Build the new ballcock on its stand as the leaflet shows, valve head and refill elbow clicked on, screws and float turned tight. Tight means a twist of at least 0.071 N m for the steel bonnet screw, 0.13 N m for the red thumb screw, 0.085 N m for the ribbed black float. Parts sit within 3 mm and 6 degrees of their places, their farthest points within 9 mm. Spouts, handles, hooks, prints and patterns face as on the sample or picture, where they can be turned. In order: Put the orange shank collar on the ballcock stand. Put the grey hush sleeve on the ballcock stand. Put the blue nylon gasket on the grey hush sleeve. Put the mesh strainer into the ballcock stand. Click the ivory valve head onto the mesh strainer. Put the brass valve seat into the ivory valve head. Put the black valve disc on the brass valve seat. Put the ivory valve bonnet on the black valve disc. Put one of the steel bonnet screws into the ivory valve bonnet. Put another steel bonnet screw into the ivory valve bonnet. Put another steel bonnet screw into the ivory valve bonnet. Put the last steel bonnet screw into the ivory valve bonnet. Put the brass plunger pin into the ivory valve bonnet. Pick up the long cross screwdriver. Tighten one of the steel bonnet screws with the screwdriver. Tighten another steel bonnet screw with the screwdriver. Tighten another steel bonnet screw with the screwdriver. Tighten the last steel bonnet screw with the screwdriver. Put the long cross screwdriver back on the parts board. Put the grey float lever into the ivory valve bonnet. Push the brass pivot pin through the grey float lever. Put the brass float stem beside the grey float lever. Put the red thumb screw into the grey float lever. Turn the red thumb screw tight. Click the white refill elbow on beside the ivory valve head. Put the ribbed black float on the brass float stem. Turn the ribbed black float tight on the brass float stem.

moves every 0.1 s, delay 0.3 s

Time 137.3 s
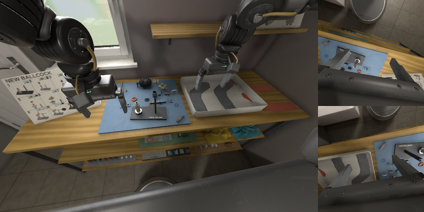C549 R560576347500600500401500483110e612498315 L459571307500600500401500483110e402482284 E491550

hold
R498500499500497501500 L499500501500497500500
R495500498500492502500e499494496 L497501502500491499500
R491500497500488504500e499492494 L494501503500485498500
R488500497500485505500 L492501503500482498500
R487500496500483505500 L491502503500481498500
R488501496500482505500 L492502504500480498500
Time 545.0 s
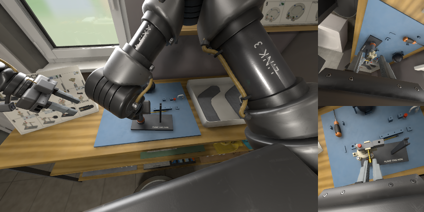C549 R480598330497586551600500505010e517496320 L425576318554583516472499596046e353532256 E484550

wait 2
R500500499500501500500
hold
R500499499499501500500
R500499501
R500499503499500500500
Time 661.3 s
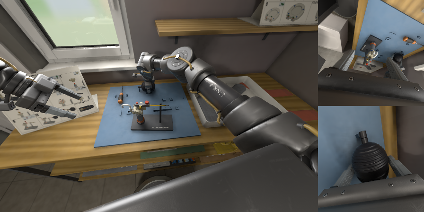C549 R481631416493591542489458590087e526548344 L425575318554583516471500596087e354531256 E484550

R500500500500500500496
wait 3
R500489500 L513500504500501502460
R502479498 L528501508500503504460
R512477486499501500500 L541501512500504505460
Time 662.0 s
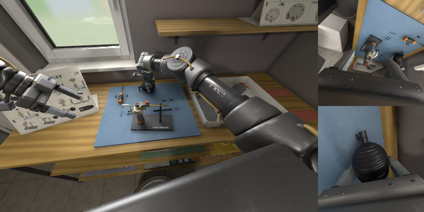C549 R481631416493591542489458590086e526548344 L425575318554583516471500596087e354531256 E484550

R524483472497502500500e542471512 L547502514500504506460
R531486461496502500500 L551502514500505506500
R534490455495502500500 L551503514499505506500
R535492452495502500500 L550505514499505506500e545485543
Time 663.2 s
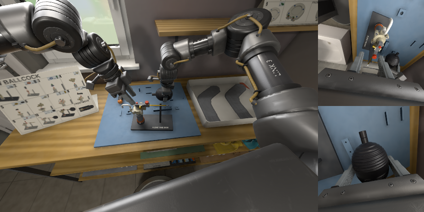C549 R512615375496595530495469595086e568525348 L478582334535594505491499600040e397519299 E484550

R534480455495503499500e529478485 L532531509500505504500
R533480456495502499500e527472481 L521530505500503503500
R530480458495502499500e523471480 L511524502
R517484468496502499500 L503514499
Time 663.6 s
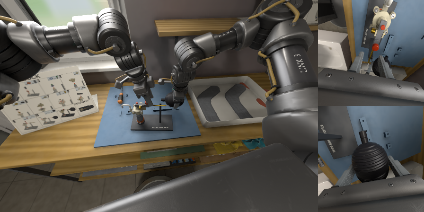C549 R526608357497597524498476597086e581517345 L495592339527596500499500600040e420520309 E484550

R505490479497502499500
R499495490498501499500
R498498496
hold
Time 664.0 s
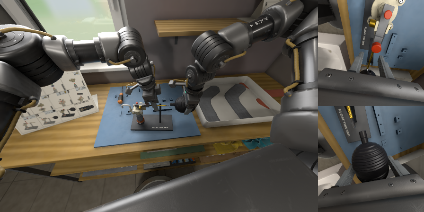C549 R536601342499598519500481598086e591507338 L500600340525597500501500600040e428526312 E484550

L501499500
hold
hold
hold
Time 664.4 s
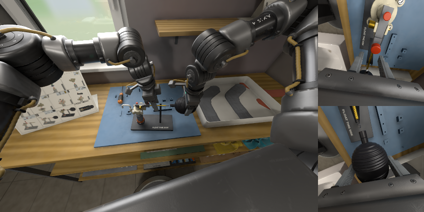C549 R536600340499598518501482598086e590506337 L500600340525597500500500600040e428526311 E484550

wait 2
R499499499
R496498498500500499500 L500500499
R496498498
R497499499 L500500500
R497500499
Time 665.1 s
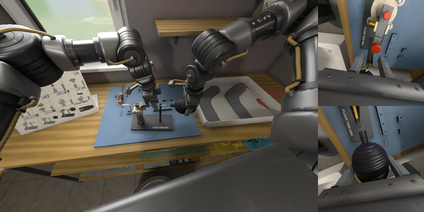C549 R536600340499598518501482598086e590506337 L500600340525597500500500600040e428526312 E484550

R496500499
R494500500
R493499500
R494499500
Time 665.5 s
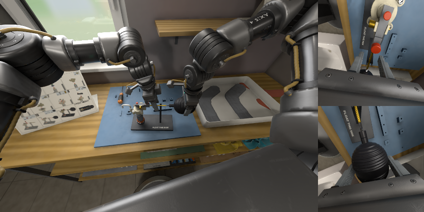C549 R534600340500598518500482598086e588505337 L500600340525597500500500600040e429526312 E484550

R497500500
hold
hold
hold
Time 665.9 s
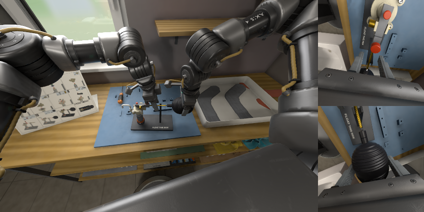C549 R532600340500598518501482598086e585505338 L500600340525597500500500600040e429526312 E484550

hold
hold
L500500499500500500460
hold
hold
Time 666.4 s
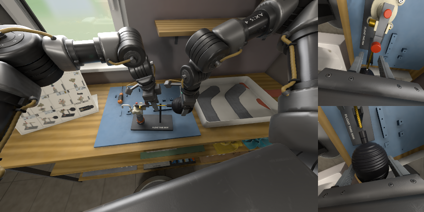C549 R532600340500598518501482598086e585505338 L500600340525597500500500600040e428526312 E484550

hold
hold
hold
hold
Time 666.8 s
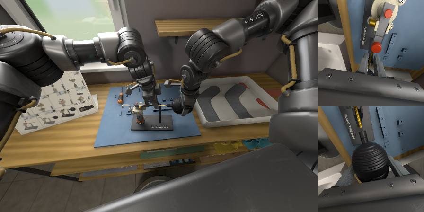C549 R532600340500598518501482598086e585505338 L500600340525597500500500600009e428526312 E484550

hold
R500500499492500499500
R500499498485500499500
R499499498481500500500
R499499499482500500500
R499499499482500500500
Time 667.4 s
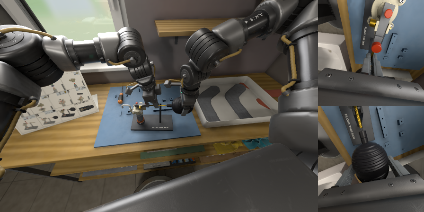C549 R532600340500599514501486599086e586505338 L500600340525597500501500600005e428526312 E484550

R499499498483500500500 L499500500500500500500
R499499498489500500500
hold
hold
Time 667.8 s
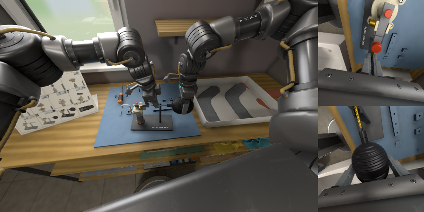C549 R532600339500599487501513599086e589510339 L500600340526597500500500600005e428526311 E484550

R499499499500500500510
R499500500500500500509
hold
R500500500
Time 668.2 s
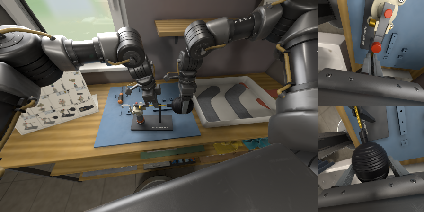C549 R532600339500598478501522598086e589511340 L500600340526597500501500600005e428526312 E484550

L500500500
hold
R500500500501500500500
R500500501505500500500
R499499501510500500500e500493496
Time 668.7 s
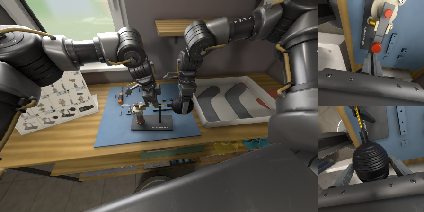C549 R531600339500598478501522597095e589511340 L500600340525597500500500600005e428526312 E484550

R499498501514499500500
R499498501516499500500
R499498502517500500500
R499499502516500500500
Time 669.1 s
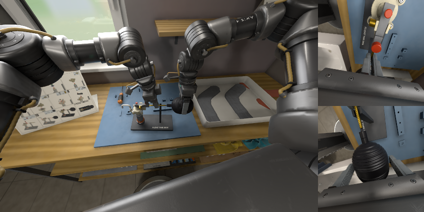C549 R531600339500599485501515599095e589510339 L500600340525597500500500600005e428526311 E484550

R499498502513500500500e491489497
R499498501510500500500
R499500497506500500500
R500506494
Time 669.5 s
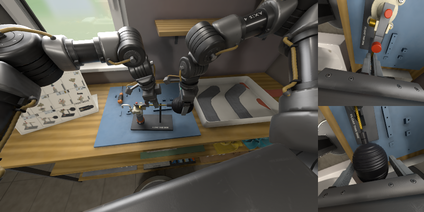C549 R531599340500600508501492600095e587506338 L500600340525597500501500600005e428526312 E484550

R500521499
R500534505
R500525511
R500506513
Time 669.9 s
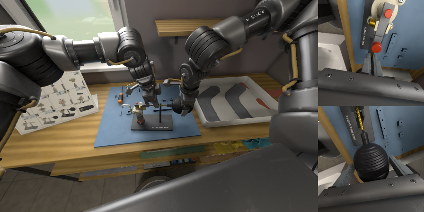C549 R531600339500598517501483598095e584506339 L500600340525597500501500600005e428526312 E484550

R500481506
R500466496e507474485
R499472489e504476487
R499492486e497490495
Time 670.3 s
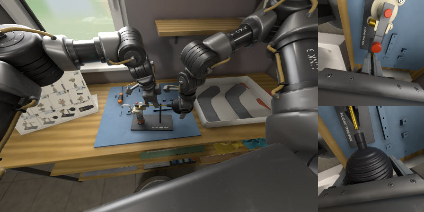C549 R531608342500599517501483599095e583512341 L500600340525597500500500600005e429526311 E484550

R500519494500500500500e492511508
R500534504
R500526511
R500505512
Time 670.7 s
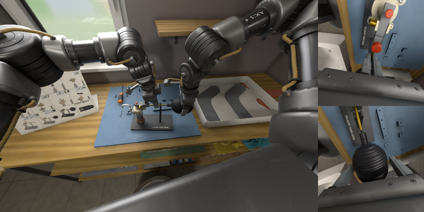C549 R531599340500598517500483598095e585504338 L500600340526597500501500600005e428526312 E484550

R500480506
R500467496
R499473490
R500493487
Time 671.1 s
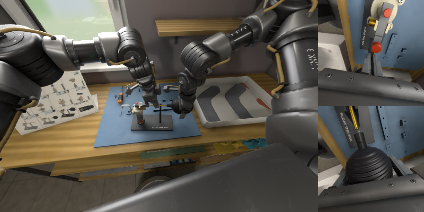C549 R531608342500599517500483599095e583511341 L500600340525597500500500600005e429526311 E484550

R500518494
R500533503e491522513
R500526511
R500506513
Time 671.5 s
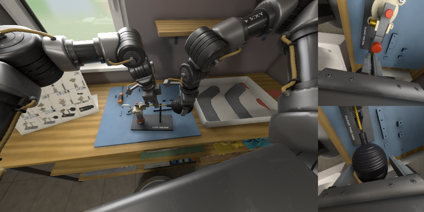C549 R531600340500598518500482598095e585505339 L500600340526597500501500600005e428526312 E484550

R500480506
R500466496
R499472489
R499493486
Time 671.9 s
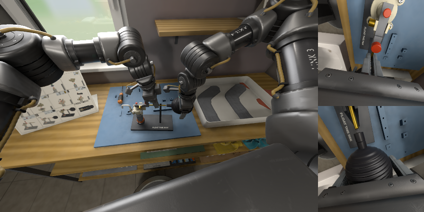C549 R531608342500599517500483599095e583511341 L500600340525597500500500600005e429526311 E484550

R500518494
R500533504e491522513
R500526511
R500506513
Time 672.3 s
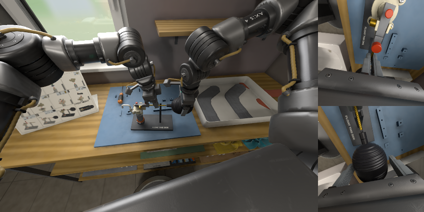C549 R531599340500598518500482598095e585505339 L500600340526597500501500600005e428526312 E484550

R500480506
R500466496
R500473489
R499493487
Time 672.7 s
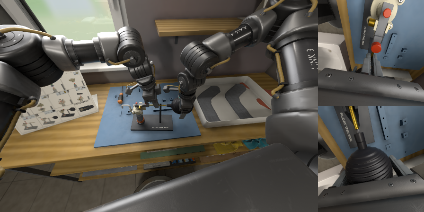C549 R531608342500599517500483599095e583511341 L500600340525597500500500600005e428526311 E484550

R500518493
R500533503
R500526511e496519510
R500507513
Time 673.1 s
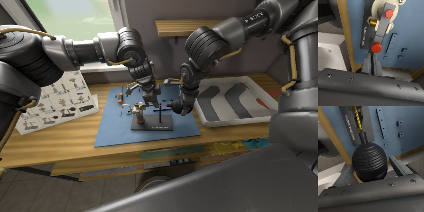C549 R531599340500598518500482598095e585505339 L500600340526597500501500600005e428526312 E484550

R500480506
R500466496
R500472489
R500493487
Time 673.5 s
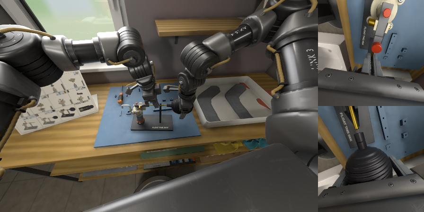C549 R531608342500599517500483599095e583511341 L500600340526597500500500600005e428526311 E484550

R500519494
R499533503
R500525511e496517509
R500506513e502504501
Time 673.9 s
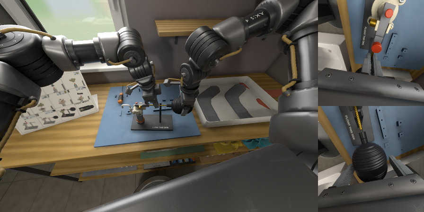C549 R531599340500598518500482598095e585505339 L500600340526597500501500600005e428526312 E484550

R500480506
R500466496
R499473489
R499493487
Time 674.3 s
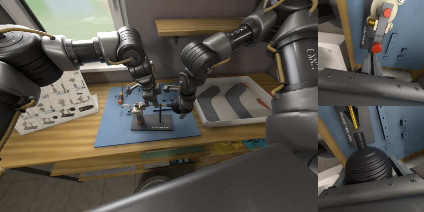C549 R531608342500599517500483599095e583511341 L500600340526597500500500600005e428526311 E484550

R500518494
R500533503
R500526511
R500506513
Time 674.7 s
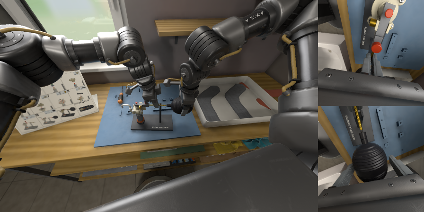C549 R531599340500598518500482598095e585505338 L500600340525597500501500600005e428526312 E484550

R500480506e506485492
R500466496e507472485
R499473489
R499492487
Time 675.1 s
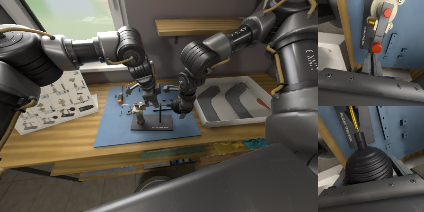C549 R531607343500599517500483599095e584510341 L500600340526597500500500600005e428526311 E484550

R501518494
R501534503
R500527511
R500506513
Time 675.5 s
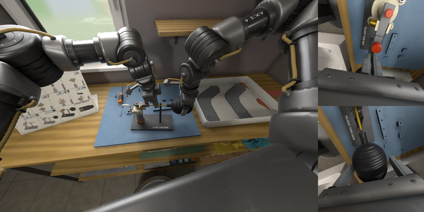C549 R531600339500598518500482598095e584506339 L500600340526597500501500600005e428526312 E484550

R500480506
R500465496
R499473489
R499493487
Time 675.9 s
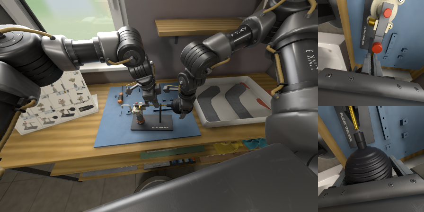C549 R531608342500599517500483599095e584512342 L500600340526597500501500600005e428526311 E484550

R500519494e492508506
R500534502
R500527504
hold
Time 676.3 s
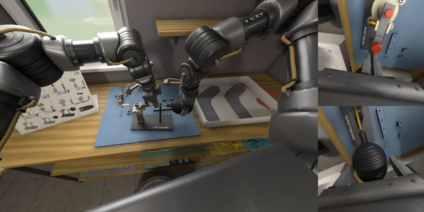C549 R531600339500598518500482598095e584507340 L500600340526597500501500600005e428526312 E484550

R500501500
hold
hold
R500498507
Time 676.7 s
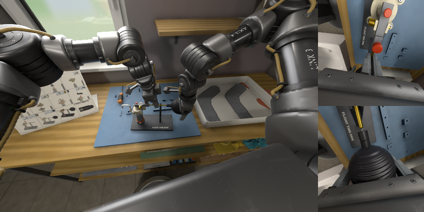C549 R531609340500599517500483599095e582512342 L500600340526597500501500600005e428526311 E484550

R500494512
R500479507
R500467497
R499473489
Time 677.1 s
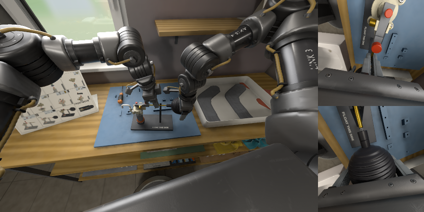C549 R531609341500598517500483598095e583512342 L500600340526597500501500600005e428526312 E484550

R499493486
R500518493
R500534504e491522513
R500527511
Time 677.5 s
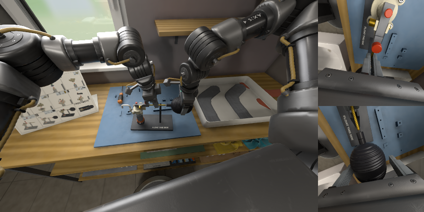C549 R531599341500598517500483598095e586506339 L500600340526597500500500600005e428526312 E484550

R500506513
R500480506
R500466497
R500473489
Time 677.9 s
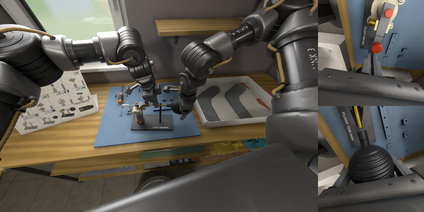C549 R531608341500599517500483599095e583511342 L500600340526597500501500600005e428526311 E484550

R499493487
R499519493
R500533503
R500526511
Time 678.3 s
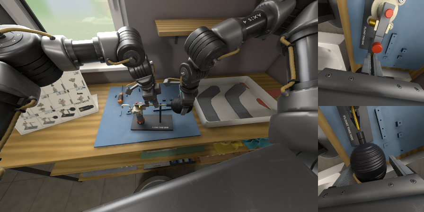C549 R531599341500598517500483598095e586506338 L500600340526597500500500600005e428526312 E484550

R500506513
R500481506e506485492
R500465497e507472485
R499473489
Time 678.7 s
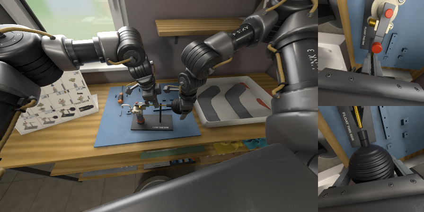C549 R531608341500599517500483599095e583512342 L500600340526597500501500600005e428526311 E484550

R499492487
R500518493
R500533503
R500527511
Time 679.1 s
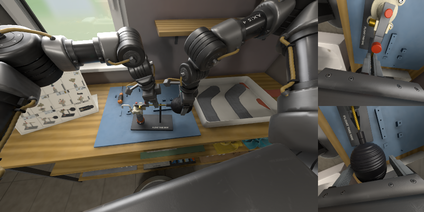C549 R531599341500598518500482598095e585506339 L500600340526597500500500600005e428526312 E484550

R500506514
R500480506
R500465496e507473485
R499473489
